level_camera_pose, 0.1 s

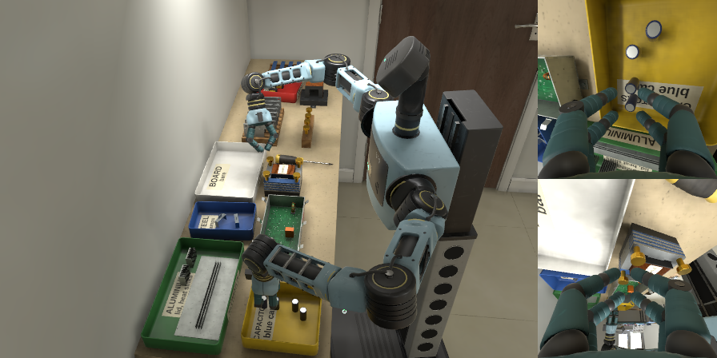R -59 927 1289, 13 85 -51, 98 -2 21, 12, tips 18 -16 128, 19 12 127, -19 12 127, -19 -11 127. L -45 1004 750, 3 97 24, -14 24 -96, 26, tips 19 21 131, 19 -21 131, -19 -21 131, -19 21 131. Base. Camera 1069, -3 64 77, 100 5 0
R485732572513585449598498521012t500500500i500500500m500500500r500500500 L489751437503597524486524404026t500500500i500500500m500500500r500500500 B500500500

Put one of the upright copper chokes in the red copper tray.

R493732556513593465599490511000t500514494i500481490m500481490r500519490 L489740437504597524486524404026
